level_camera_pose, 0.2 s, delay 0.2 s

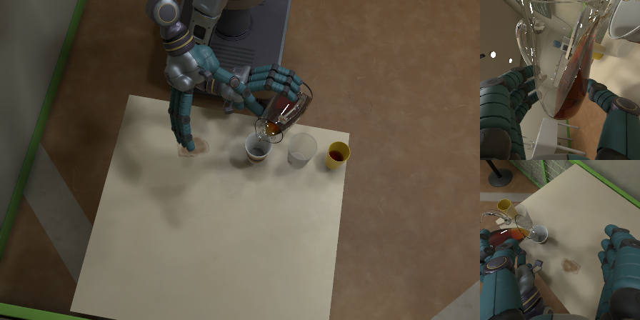R -11 1415 639, 41 74 -54, -80 0 -60, 202, tips 0 -119 232, 37 116 235, 0 116 235, -37 116 235. L 225 1554 763, 95 -5 -31, -4 95 -30, 110, tips 0 73 232, 37 -60 235, 0 -65 234, -37 -62 234. Camera 1701, 4 94 34, 100 -4 0
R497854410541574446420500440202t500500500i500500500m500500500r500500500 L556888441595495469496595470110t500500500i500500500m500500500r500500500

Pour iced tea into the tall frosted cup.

L556887441595494469497596471095t500463495i500516498m500516499r500517498
